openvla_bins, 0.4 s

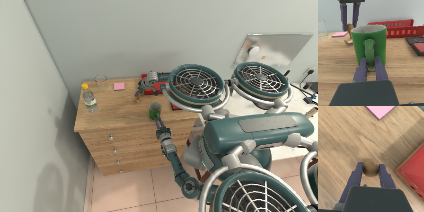R -142 -85 1086, -46 32 83, 60 -57 55, 30. L -8 82 997, -29 -64 71, 96 -16 24, 14. Camera 1800, 8 -65 -75

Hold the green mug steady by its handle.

141 164 105 124 169 175 0 128 128 128 128 128 128 0
